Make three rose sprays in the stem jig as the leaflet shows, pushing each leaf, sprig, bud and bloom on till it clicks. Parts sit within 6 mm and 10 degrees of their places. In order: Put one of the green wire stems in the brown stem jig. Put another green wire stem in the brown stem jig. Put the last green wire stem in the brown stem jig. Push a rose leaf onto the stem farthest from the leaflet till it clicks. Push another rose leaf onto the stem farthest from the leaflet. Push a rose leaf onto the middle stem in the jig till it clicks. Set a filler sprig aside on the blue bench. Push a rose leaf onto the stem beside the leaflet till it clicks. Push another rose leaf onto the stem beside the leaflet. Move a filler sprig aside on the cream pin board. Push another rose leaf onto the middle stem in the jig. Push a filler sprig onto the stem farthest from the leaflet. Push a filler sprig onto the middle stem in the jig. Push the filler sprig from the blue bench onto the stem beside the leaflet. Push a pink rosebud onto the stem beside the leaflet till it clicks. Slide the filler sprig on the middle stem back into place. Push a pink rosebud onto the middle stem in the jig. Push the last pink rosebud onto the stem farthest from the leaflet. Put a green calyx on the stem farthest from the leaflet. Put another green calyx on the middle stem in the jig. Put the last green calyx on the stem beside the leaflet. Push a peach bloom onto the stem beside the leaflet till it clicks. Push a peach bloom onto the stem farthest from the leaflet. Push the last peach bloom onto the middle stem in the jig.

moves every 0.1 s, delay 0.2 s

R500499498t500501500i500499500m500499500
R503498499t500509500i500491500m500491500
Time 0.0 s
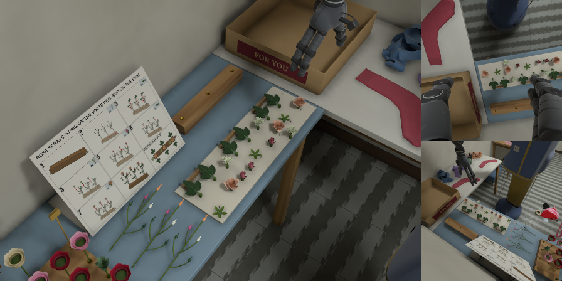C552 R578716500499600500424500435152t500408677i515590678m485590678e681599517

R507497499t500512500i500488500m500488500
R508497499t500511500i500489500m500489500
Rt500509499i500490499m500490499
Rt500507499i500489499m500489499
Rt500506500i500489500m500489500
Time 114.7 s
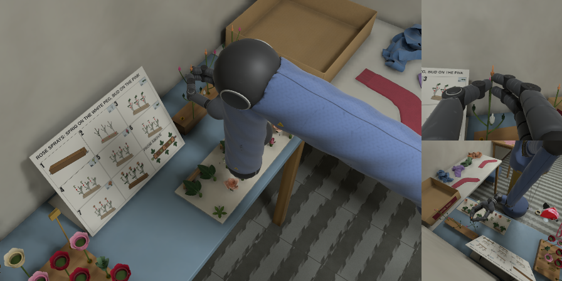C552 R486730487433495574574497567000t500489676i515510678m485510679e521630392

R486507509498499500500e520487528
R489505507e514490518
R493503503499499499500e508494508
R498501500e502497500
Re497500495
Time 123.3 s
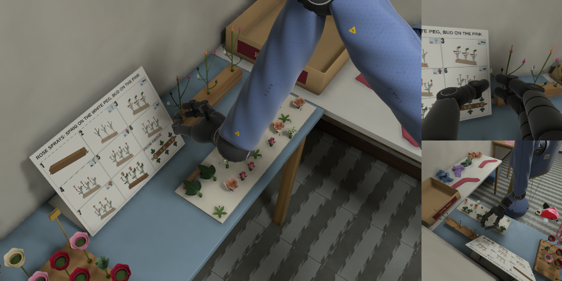C552 R481750469444543571578498563011t500483676i515515677m485516678e556602419

R519504502480506486500t500498501i500501501m500501501e539483518
R519504502480506486500t500500501
R520504503479507486500
R521504503479507487500
R520504503479507488500
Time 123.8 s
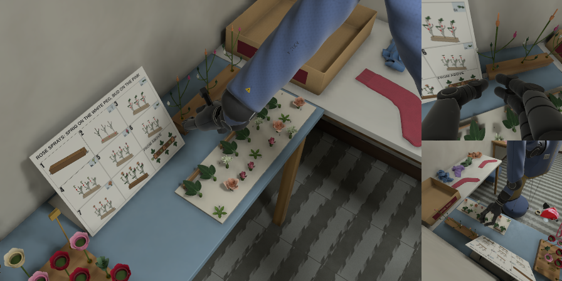C552 R493755470468580552584498554012t500482677i515516678m485517678e576592427

R520505504480507489500e530517537
R521506505479507489500e528523541
R521508505478507489500e519523533
R521506505479507489500
R520507504480507490500
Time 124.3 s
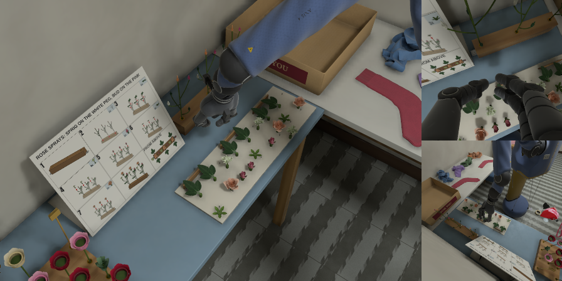C552 R503759472491598520589499545011t500483677i515516678m485517678e591597442

R521508504481506491500
R527511505485505493500
R537516505490504496500
R542520504495502498500
R542522503
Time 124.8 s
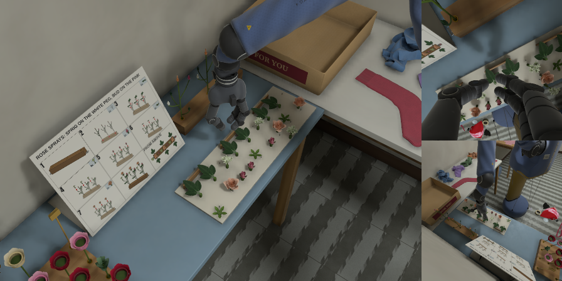C552 R518766474503600494593499538011t500483677i515516678m485517678e597604452

R537521502
R528516502
R517509501
R508503500
hold
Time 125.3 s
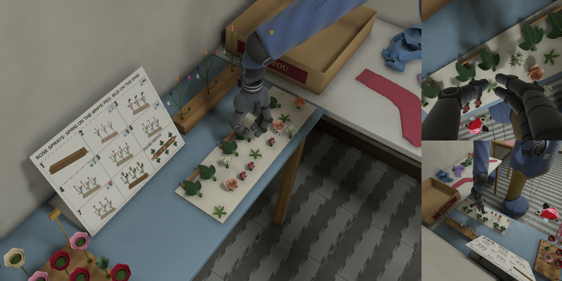C552 R532775475504600493593499538011t500483677i515516678m485517678e603606456

hold
R501498500
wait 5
R501498500
R500498500
hold
R501498499
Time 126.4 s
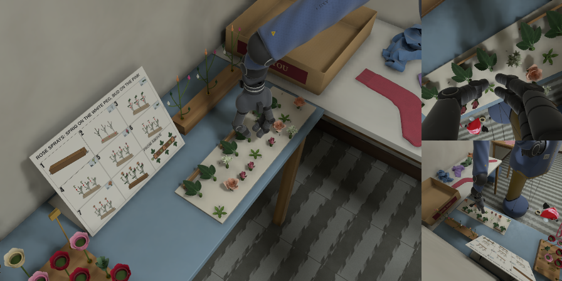C552 R532775475504600494593499538011t500483677i515516678m485517678e603606456

hold
R501499499
R501503500501500500500
R501507500501499500500
R501513500502499500500
R501517500503498500500
R501516500
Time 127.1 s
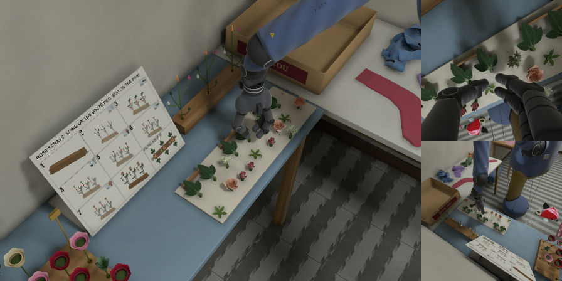C552 R532777476504600495592498539011t500483677i515516678m485517678e601608456

R502513499
R502509500
R502507499
R501505499
R501503499
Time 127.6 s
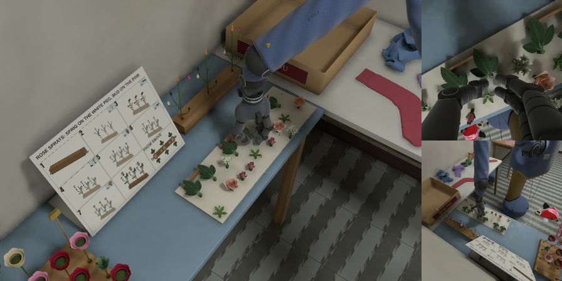C552 R532785476505600497592497540011t500483677i515516678m485517678e598613458

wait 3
Rt500499500
hold
hold
R500499500t500505500i500495500m500494500
R499498502
R499498502t500505500i500494500m500494500
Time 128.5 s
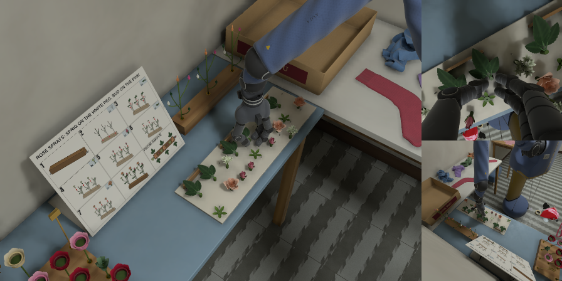C552 R532787476504600497592497540011t500483677i515516678m485517678e598613459

R499498502t500505500i500494500m500494500
Rt500501499i500499499m500498499
Rt500503498i500496498m500497498
hold
Rt500504499i500495498m500498499
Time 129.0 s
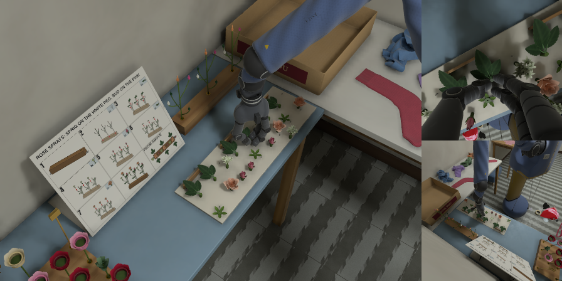C552 R531786477505600497592497540000t500488677i515512679m485509678e597614459

hold
hold
R500496500
R500494500t500502499
R501490500
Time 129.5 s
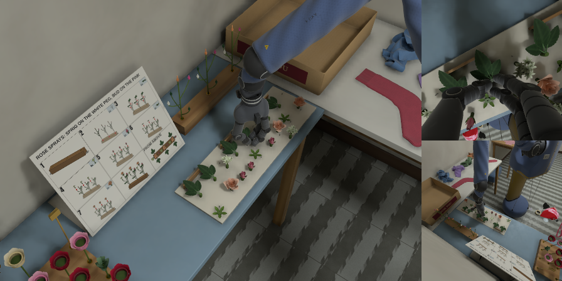C552 R531787477505600497592497540000t500489676i515512678m485507677e597614459

R501486500
R501480500
R501476499
R501479499
R501485499
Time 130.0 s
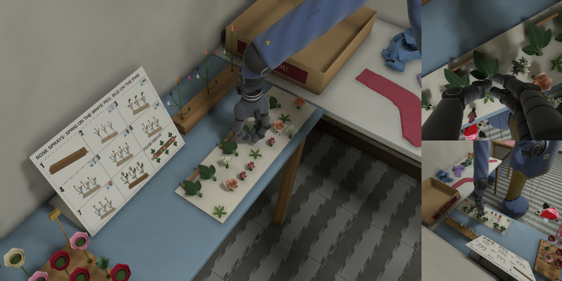C552 R531780477504600497592497540000t500489676i515511678m485506677e600608456

R501492500
R501496500
hold
hold
Ri500495498
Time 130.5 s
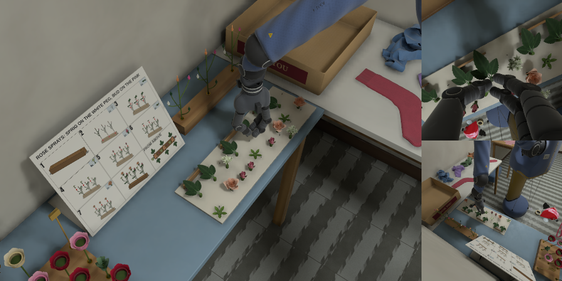C552 R531775477504600497592497540000t500489676i515511678m485506677e601606455

hold
hold
R502496505500506500500
R502493512500513500500
R503489519501521501500
R503486525501528501500
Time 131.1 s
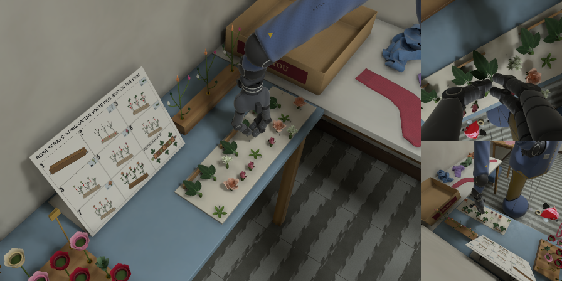C552 R531775478505600497594497534000t500489676i515511678m485506677e603606456

R504484529501532500500
R503485531501533500500
R503486530501533500500
R504487529500533500500
R504487530501533500500
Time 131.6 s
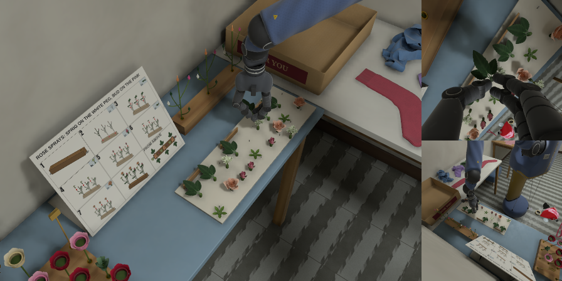C552 R532768493502600496598498482000t500489676i515511678m485506677e612609460

R504488531501533500500
R503488531501533500500
R504488531501533500500
R503489530501533499500
R503489529501533499500
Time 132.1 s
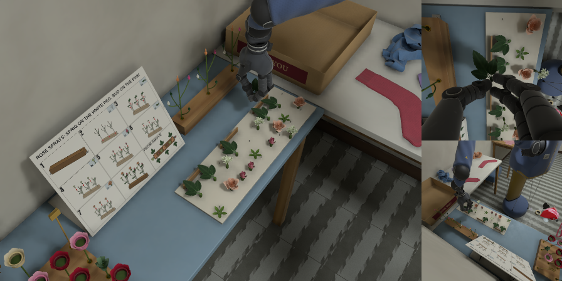C552 R533762509499600496570498429000t500489676i515511678m485506677e619615466

R503490529501532499500
R504489531501532500500
R504489531501533500500
R503489530501533499500
R503489529501533499500
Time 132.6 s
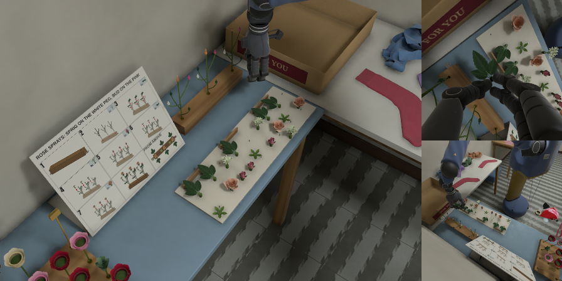C552 R534757526498600497517498401000t500489676i515511678m485506677e622622470

R502489527501531499500
R503490522501524500500
R502493515501516500500
R502495508501508500500
hold
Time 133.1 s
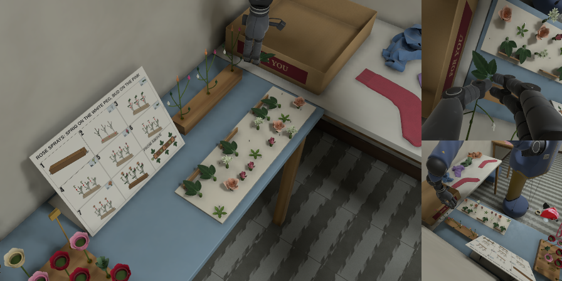C552 R534753540498600499465498406000t500489676i515511678m485506677e621628473

hold
hold
hold
R497499502
R493499505
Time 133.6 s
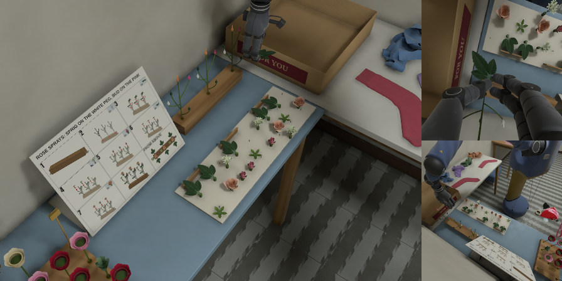C552 R535752542498600499461498408000t500489676i515510678m485506677e620628473

R487500509
R483501513
R481502514
R482502513
R486503510501500500500
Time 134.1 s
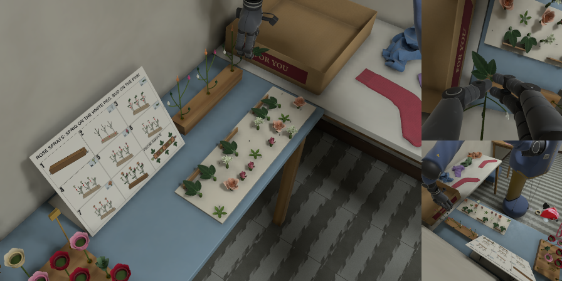C552 R527753547498600499461498408000t500489676i515510678m485506677e610633474

R491504506
R496504502
R500503501
R501504499
R501504499
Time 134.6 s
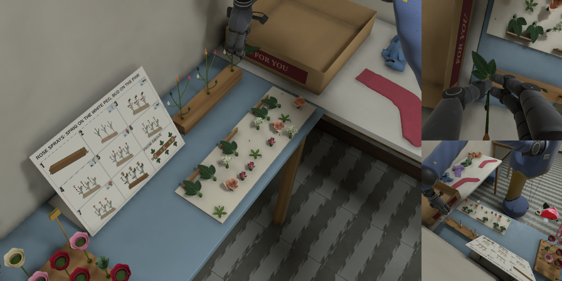C552 R522756551498600499461499408000t500489676i515510678m485506677e603638474

R501503499
R502501499
hold
hold
hold
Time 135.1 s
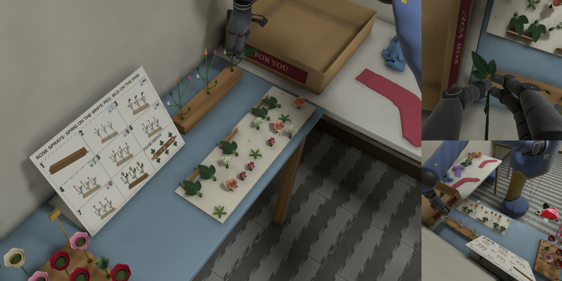C552 R522758550498600500461499408000t500489676i515510678m485506677e604639474

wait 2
Rt500501499i500498499
R501498499t500500501i500499500
Rt500498500i500502500m500502500
Rt500497500i500503500m500503500
Rt500496499i500504499m500505500
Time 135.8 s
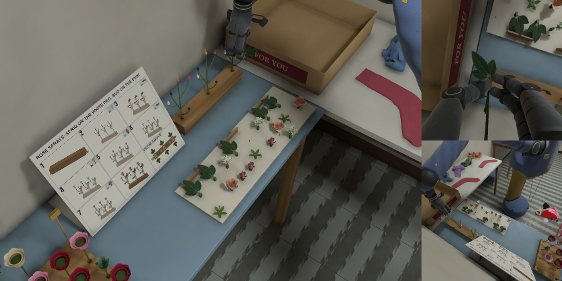C552 R522758551498600500461499408000t500489677i515511678m485506677e603639474

Rt500492500i500508500m500510501
Rt500484500i500516500m500518501
Rt500482500i500518500m500521501
Rt500486500i500513500
hold
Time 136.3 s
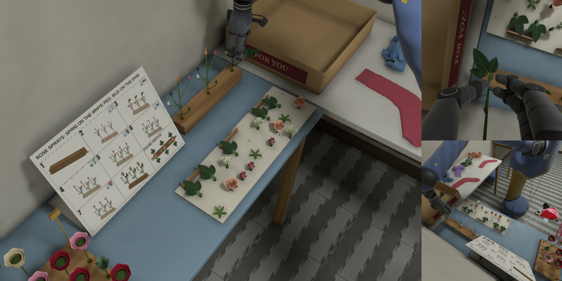C552 R522758551498600500461499408022t500476676i515522678m485520677e603639474

hold
hold
R502498498
R502498497
R503497494
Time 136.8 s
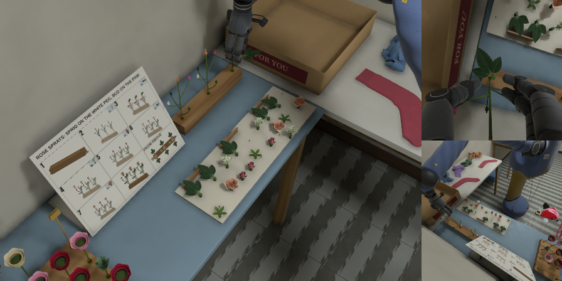C552 R522758550498600500461499408044t500466676i515532678m485532678e604638474

R504497492
R505497491
R505497492
R505498494
R505498495
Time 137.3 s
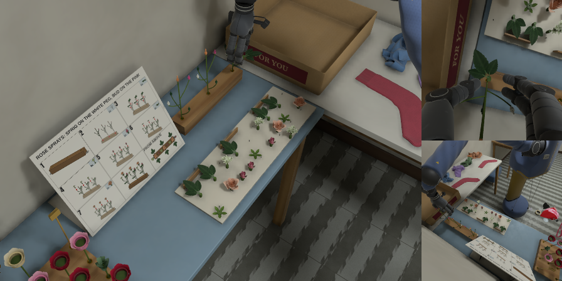C552 R524757547498600500461499408044t500466676i515532678m485532678e607636474

R504498496
R503498497
hold
hold
hold
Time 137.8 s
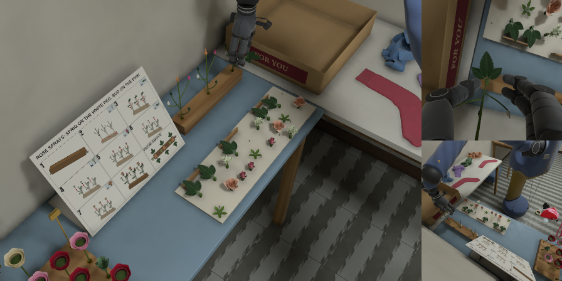C552 R525757546498600500461499408044t500466676i515532678m485532678e609635474

hold
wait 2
R502498498
hold
R503498497
R503498497
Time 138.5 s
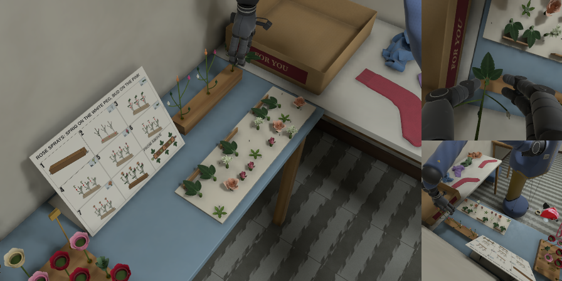C552 R525757546498600500461499408044t500466676i515532678m485532678e609635474

R503498498
R503498498
hold
hold
hold
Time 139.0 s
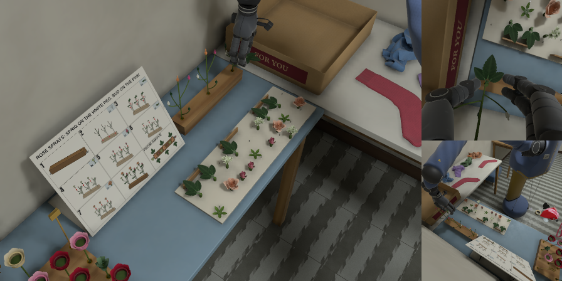C552 R526757545498600500461499408044t500466676i515532678m485532678e610635474

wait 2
R500498500
R499496500
R497493498
R495491496
R495492492
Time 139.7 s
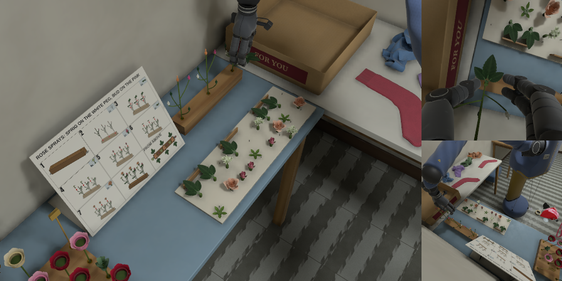C552 R525756545498600500461499408044t500466676i515532678m485532678e610634474

R497494490
R498496490
R499497492
R500498495
hold
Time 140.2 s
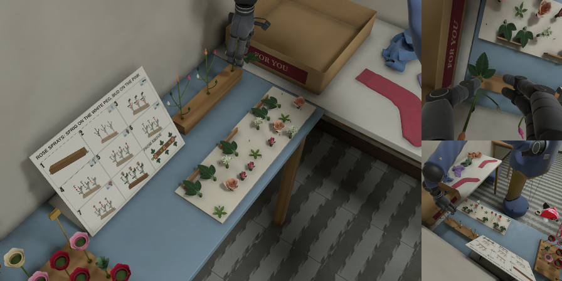C552 R523754541498600500461499408044t500466676i515532678m485532678e610633473

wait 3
R501499499
R501501498
R501503498
R501503499
R501502499
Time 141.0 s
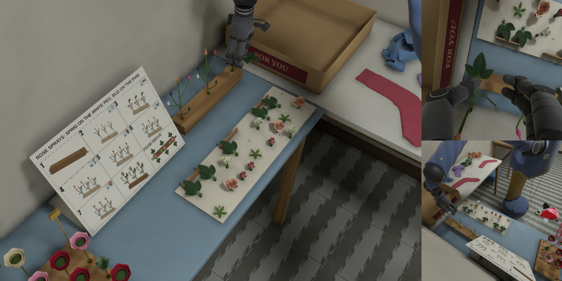C552 R523756541498600500461499408044t500466676i515532678m485532678e610633474

hold
hold
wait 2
R502499499
R501500499
R501500499
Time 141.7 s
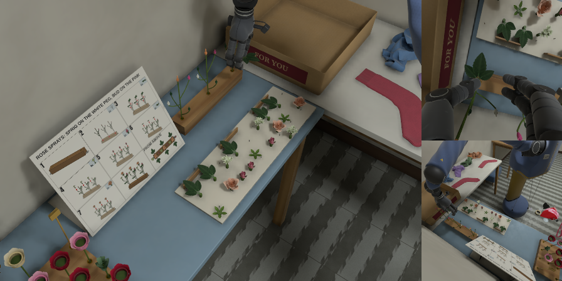C552 R523756541498600500461499408044t500466676i515532678m485532678e610634474

hold
hold
hold
Rt500500501
hold
hold
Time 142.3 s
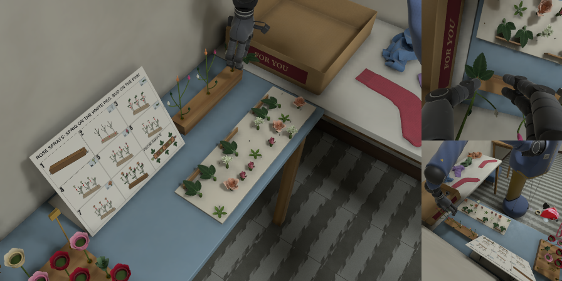C552 R523757541498600500461499408044t500466676i515532678m485532678e610634474

hold
R501500499
hold
R501500499
R501501499t500499500
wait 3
